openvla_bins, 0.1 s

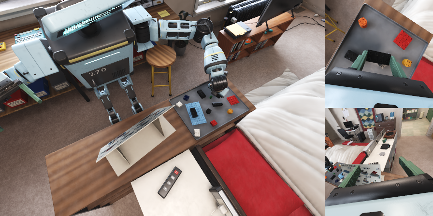R -432 15 453, 75 66 3, -59 69 -42, 110. L 354 -99 973, 30 15 94, 72 61 -33, 62. Base. Camera 896, 1 -48 -87

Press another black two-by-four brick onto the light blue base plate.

128 128 128 128 128 128 255 118 135 124 128 135 140 122 128 128 128
